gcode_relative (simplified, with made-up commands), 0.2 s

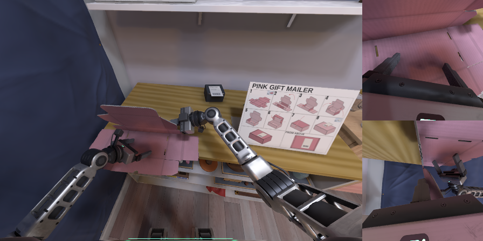R 484 60 916, 15 90 -40, -95 2 -32, 0. L 419 201 818, 61 -41 -68, -56 -83 -1, 110. Base. Head 0 48. Camera 117 -1 1344, 67 0 -74, 0 -100 0

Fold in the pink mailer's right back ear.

T1 G91 G1 X39.8 Y-25.2 Z-6.8 A0.1 B9.9 C-7.1 S0.0
